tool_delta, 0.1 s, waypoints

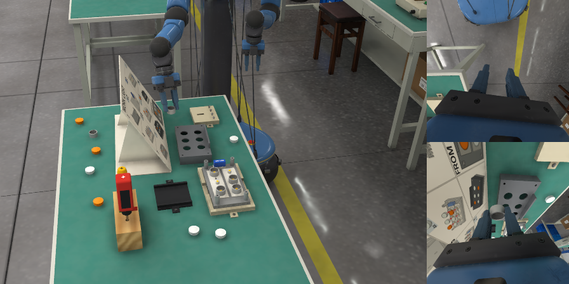R -148 957 1657, 17 91 -39, 91 0 40, 31. L 181 995 2082, 0 100 0, 100 0 0, 38. Base. Camera 1089, 1 56 83, 100 -1 0

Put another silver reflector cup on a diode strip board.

R500501501501500501496 L500501500500500500500 B552549473
